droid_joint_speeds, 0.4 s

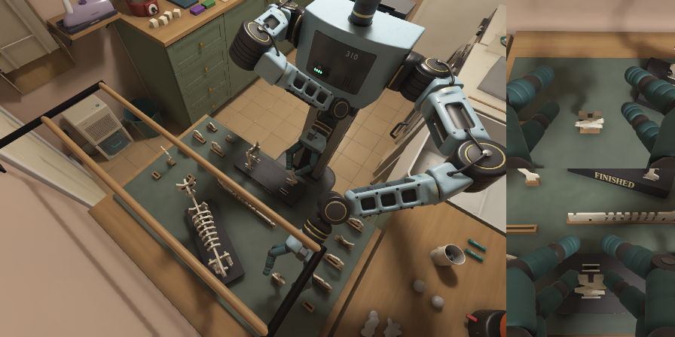R joints 106 -8 -113 115 -132 93 40, 411 77 1026, 81 0 -58, 0 -100 0, 16, tips 19 -16 131, 19 16 131, -19 18 131, -19 -18 131. L joints 94 45 -109 90 -143 44 -14, 696 227 1032, 82 0 -58, 0 -100 0, 59, tips 19 37 131, 19 -39 131, -19 -38 131, -19 38 131. Torso joints 752. Base. Camera 778 194 1661, -39 -30 -87, -63 78 1

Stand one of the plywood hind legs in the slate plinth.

[-0.02, -0.02, -0.03, -0.02, -0.02, -0.01, 0.02, 0.85, 0.000, 0.000, 0.000, 0.000, 0.000, 0.000, 0.000, -0.003, 0.000, 0.000, 0.000, 0.000, -0.10, -0.02, 0.00, -0.05, -0.12, -0.04, 0.08, 0.65, 0.000, -0.013, 0.000, 0.000, 0.013, -0.001, 0.000, 0.012, 0.000, 0.000, -0.012, 0.000, 0.000, 0.000, 0.000, 0.000]
